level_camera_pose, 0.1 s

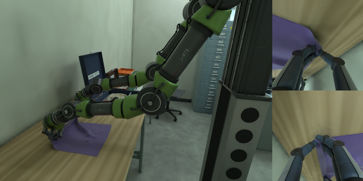R -343 491 962, -27 96 -4, 94 25 -25, 0, tips 0 -3 145, 12 3 146, -12 5 147. L -385 489 718, -32 88 36, -94 -26 -20, 0, tips 0 3 145, 12 -3 147, -12 -3 146. Base. Camera 1356, 1 31 95, 100 -5 0
R414623491473596496594525475000t500500500i500500500m500500500 L404622429468588536406474480000t500500500i500500500m500500500 B500500500

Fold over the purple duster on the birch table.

R410625491469595498592530476000t500530479i500478487m500474485 L400625430464586535407470480000t500470479i500527484m500522487
